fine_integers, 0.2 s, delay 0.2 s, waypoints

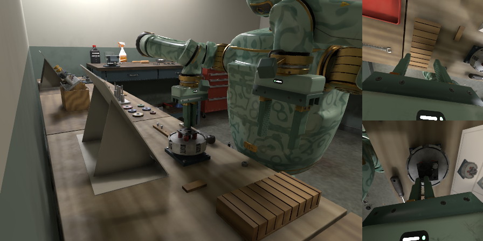R 372 -73 103, 0 1 -100, 99 11 0, 9. L 385 255 178, 1 0 -100, 0 -100 0, 60. Base. Camera 764 516 342, -50 -81 -31, -86 52 2
37155,-7266,10337,-20898,-23302,-121,885,38486,25517,17794,31379,21,136,6010,0,0,0

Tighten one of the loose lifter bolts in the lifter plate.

37188,-7424,10405,-29468,-10609,-61,0,38518,25380,17770,31369,162,196,6010,-56,-7,3
